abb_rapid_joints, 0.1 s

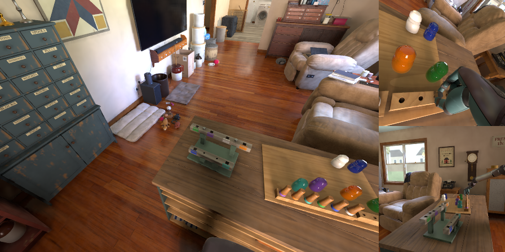R joints 76 75 53 59 -52 32 -7, 538 -522 75, 0 0 -100, 91 -42 0, 3, tips 15 33 124, 16 58 125, 6 44 72, -10 40 64, -21 39 57. Torso joints 685. Base. Camera 17 184 796, 66 30 -69, 41 -91 0
MoveAbsJ [75.9,75.2,53.1,58.5,-52.0,32.0,-6.6], vmax, fine, tool0;
g_MoveTo 2.7;
Set_thumb [15.1,33.4,124.1];
Set_index [16.0,58.3,125.1];
Set_middle [6.4,43.8,71.9];
Set_ring [-9.7,40.1,63.7];
Set_little [-20.9,39.2,57.0];
Set_torso [685.4];
Set_base [0.0,0.0,0.0];

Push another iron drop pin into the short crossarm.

g_MoveTo 0.0;
Set_thumb [17.1,50.1,118.5];
Set_index [18.8,42.3,119.0];
Set_middle [6.4,43.7,69.7];
Set_ring [-9.8,40.2,61.4];
Set_little [-20.2,39.7,54.9];
